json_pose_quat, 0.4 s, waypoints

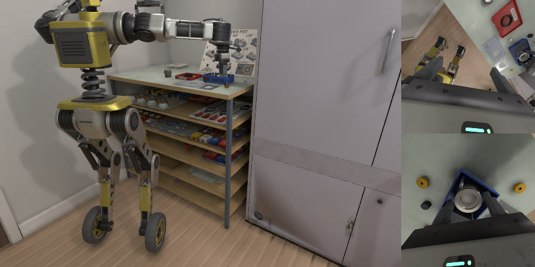R 391 -502 893, 0 0 -100, -94 -33 0, 70. L 320 -142 1166, 0 0 -100, 20 -98 0, 110. Base. Camera -974 -631 1156, 90 17 -41, 18 -98 -3
{"right": {"position": [0.391, -0.502, 0.893], "rotation": [0.000, 0.816, -0.578, 0.000], "gripper": 0.070}, "left": {"position": [0.320, -0.142, 1.166], "rotation": [0.001, 0.995, 0.099, -0.001], "gripper": 0.110}, "base": [0.000, 0.000, 0.000]}

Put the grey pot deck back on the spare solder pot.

{"right": {"position": [0.391, -0.503, 0.926], "rotation": [0.000, 0.815, -0.580, 0.000], "gripper": 0.110}}
